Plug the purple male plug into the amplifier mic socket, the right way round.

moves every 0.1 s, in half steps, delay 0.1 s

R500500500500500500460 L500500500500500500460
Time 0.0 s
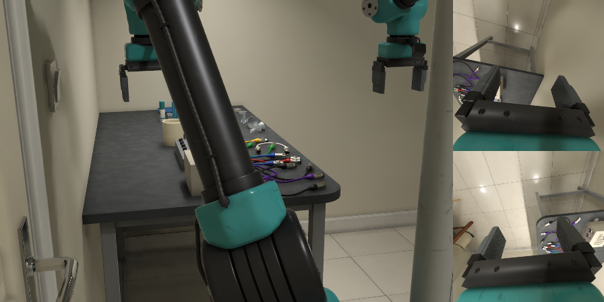C516 R601559566500600501403500475094 L458555526499600500403499475094

R495504502500496500460 L504504506501500498460
R489510507500490500460 L510512514505498493460
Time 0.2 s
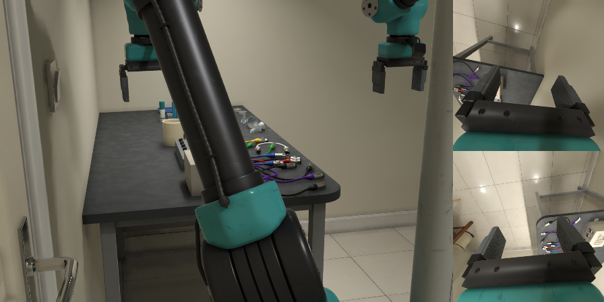C516 R601559566500600501403500475094 L458556526500600500403500475089

R475522516500478500500 L519528528509494486460
R461534524500466500500 L531542543514492480500
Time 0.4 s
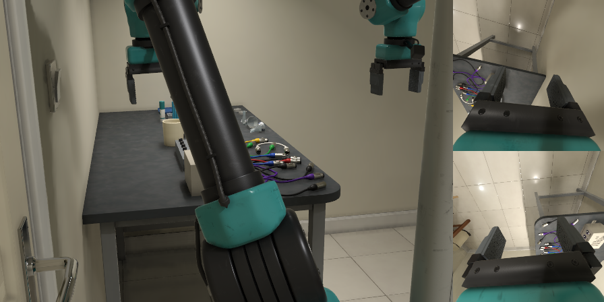C516 R599561567500600501405500470094 L460557528503600503403504474071

R450544533500456500460 L542554560519490473500
R439552539500446500464 L548562571523486466500
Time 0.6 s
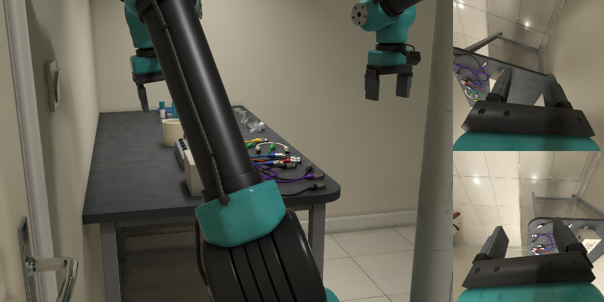C516 R594565570500600501410500456078 L464563534512599509405514471053

R435556542500444500500 L551566576526486465500
R433558543500442500500 L552568579527486463500
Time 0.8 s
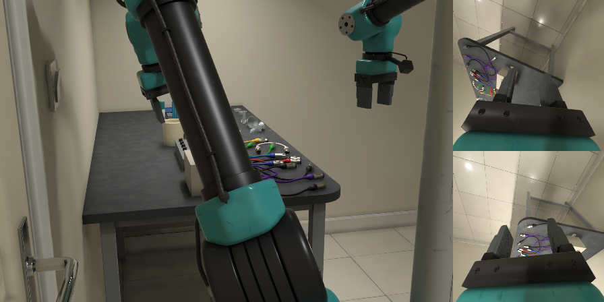C516 R587571575500600500422500438060 L469570542523595518409528468045

R434556540500442500500 L553566577527486463500
R434554540502442501500 L551564576526486465500
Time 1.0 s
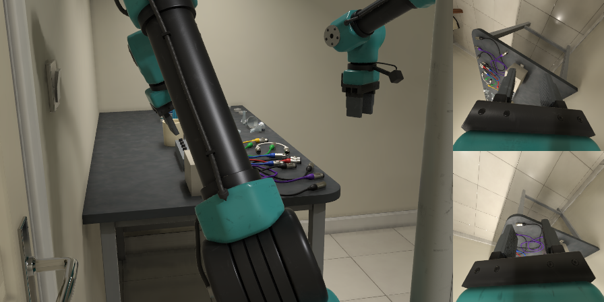C516 R580577579500600500437500422046 L475578550535589529416543467045

R435556542502442501500 L550564578526486465500
R435558542500442500500 L550566578527486463500
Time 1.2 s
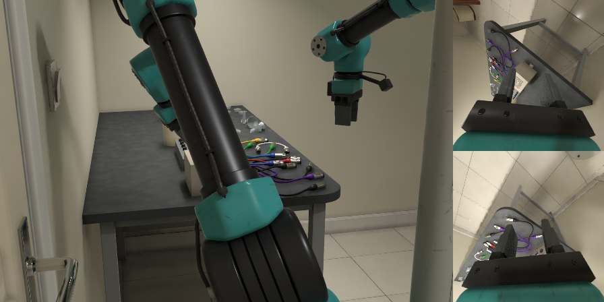C516 R573583584500600501456501410046 L481585559544581539424557468045

R435558542500444500500 L548564578527486463500
R436554540499444502500 L547560575527486463500
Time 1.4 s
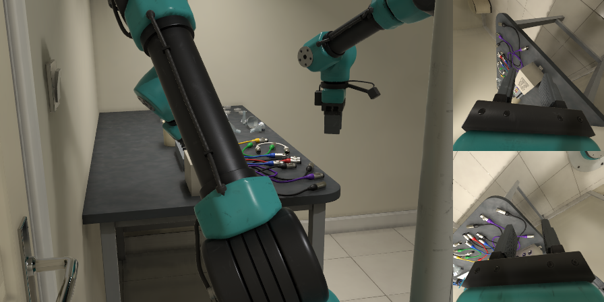C516 R565590588500600500477500403046 L486592567552570548434569470045

R433554541499444502500 L547562575527486463500
R435554542502444501500 L546560577527486463500
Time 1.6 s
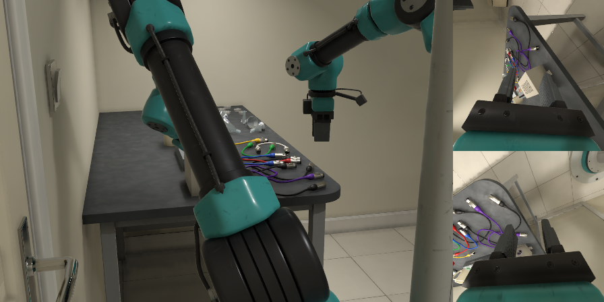C516 R558595593500600500498500400046 L491599575558558557446580474045

R433558541502442501500 L546562579527486463500
R433558541500442500500 L544562578527486463500
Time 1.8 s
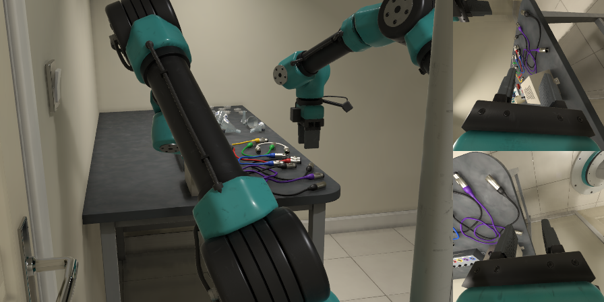C516 R551601598500600500520500402046 L497606583562544565458589479045

R433558541500442500500 L541558573526486465500
R433558541500442500500 L536552564524486469500
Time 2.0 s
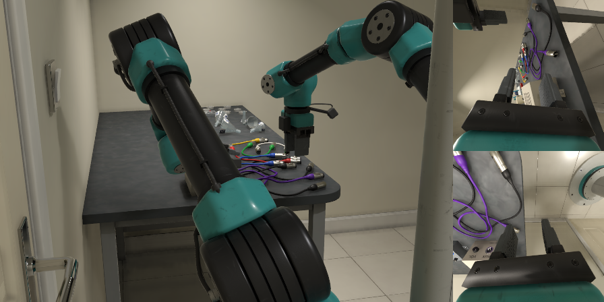C516 R544608602500600500541500409046 L502613592563530572472595486045

R436556540502442501500 L528538546520490475500
R433558543501442503500 L518530532513494483500
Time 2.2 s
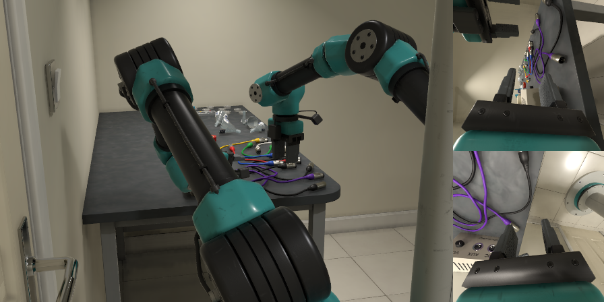C516 R536614607500600500560500420046 L506618598562517576482598492045

R439552539500446500500 L509514516508496490500
R444550537500450500500 L504506508
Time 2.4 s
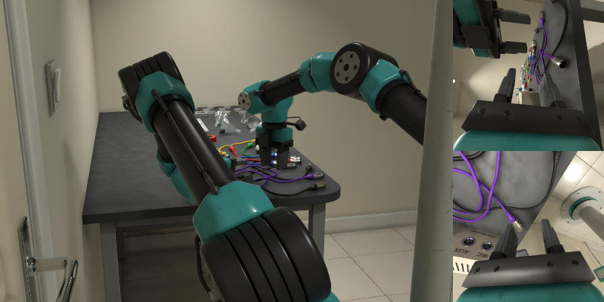C516 R529620611500600500576500435046 L507620601561511578487599496045

R457536529502462501500
R472526519502476501500
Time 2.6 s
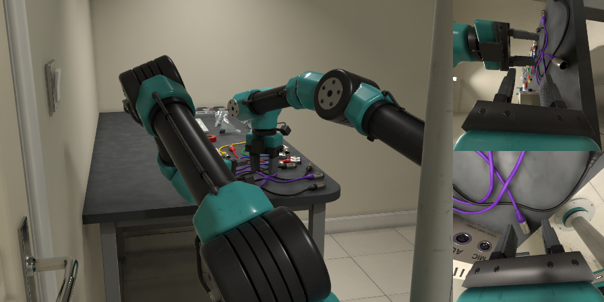C516 R523625615500600500586500450046 L507621601561510579489599496045

R484514509500488500500
R494506504500496500500
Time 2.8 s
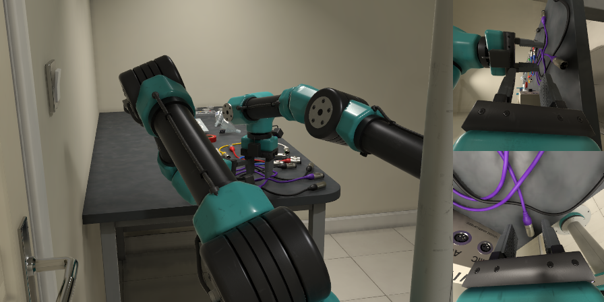C516 R521627617500600500590500456046 L507621601561510579489599497045

hold
hold
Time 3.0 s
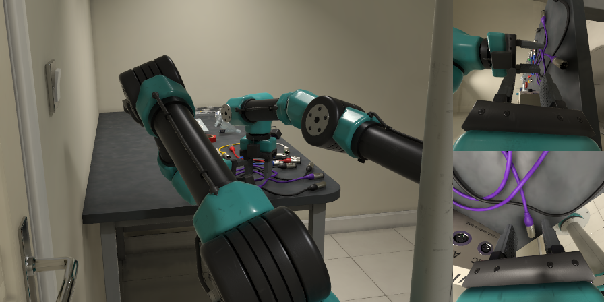C516 R521627617500600500590500457046 L507621601561510579489599497045

hold
hold
R500506500500500500484
